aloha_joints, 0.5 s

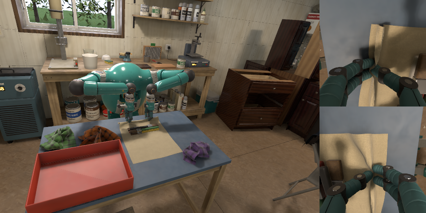R joints 123 58 -77 124 99 -86 -87, 403 -76 29, 0 -1 -100, -100 0 0, 0, tips 0 -8 145, 12 8 146, -12 8 146. L joints 134 58 -94 123 -78 74 91, 404 69 17, 0 0 -100, 100 -1 0, 0, tips 0 5 143, 12 -6 145, -12 -7 145. Torso joints 324. Base. Camera 1400 -364 689, -79 40 -46, 40 91 11
[2.343, 1.010, -1.634, 2.150, -1.362, 1.291, 1.580, 0.00, 0.000, 0.005, 0.143, 0.012, -0.006, 0.145, -0.012, -0.007, 0.145, 2.139, 1.018, -1.351, 2.163, 1.722, -1.508, -1.522, 0.00, 0.000, -0.008, 0.145, 0.012, 0.008, 0.146, -0.012, 0.008, 0.146, 0.324, 0.000, 0.000, 0.000]

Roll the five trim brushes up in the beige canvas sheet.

[2.343, 1.010, -1.635, 2.150, -1.362, 1.290, 1.580, 0.00, 0.000, -0.004, 0.139, 0.012, 0.000, 0.142, -0.012, 0.000, 0.142, 2.143, 1.021, -1.345, 2.169, 1.730, -1.512, -1.517, 0.16, 0.000, -0.020, 0.145, 0.012, 0.019, 0.147, -0.012, 0.019, 0.146, 0.324, 0.000, 0.000, 0.000]
